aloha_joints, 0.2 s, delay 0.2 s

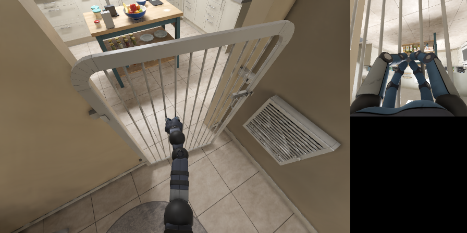R joints 3 32 61 -12 -46 -44, 657 19 306, 72 11 -69, 37 77 51, 11, tips 0 -14 146, 14 0 147, -1 13 146, -14 0 147. Torso joints 470. Base. Head 0 58. Camera 269 0 994, 53 0 -85, 0 -100 0
[0.049, 0.561, 1.067, -0.211, -0.812, -0.769, 0.07, 0.000, -0.014, 0.146, 0.014, 0.000, 0.147, -0.001, 0.013, 0.146, -0.014, 0.000, 0.147, 0.470, 0.000, 0.000, 0.000, 0.001, 1.014]

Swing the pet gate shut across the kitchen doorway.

[0.053, 0.614, 0.968, -0.231, -0.762, -0.783, 0.09, 0.000, -0.014, 0.147, 0.015, 0.000, 0.147, 0.000, 0.015, 0.147, -0.014, 0.000, 0.147, 0.470, 0.000, 0.000, 0.000, 0.000, 1.014]
